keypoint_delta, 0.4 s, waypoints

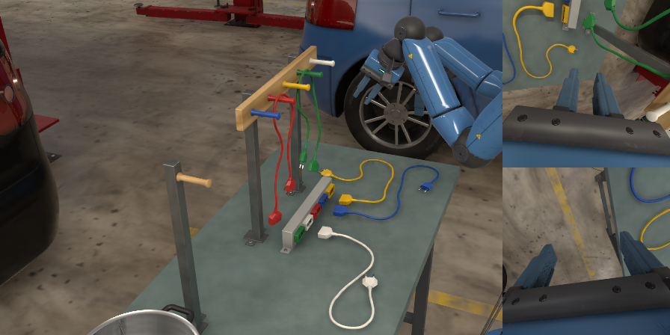R 514 822 1787, 0 100 0, -55 0 -83, 94. L 263 647 1496, -42 85 31, -80 -51 32, 24. Base. Camera 980, -3 49 87, 100 6 0

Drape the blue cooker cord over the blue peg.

R500500500 L538622529547538466556515463 B500500500
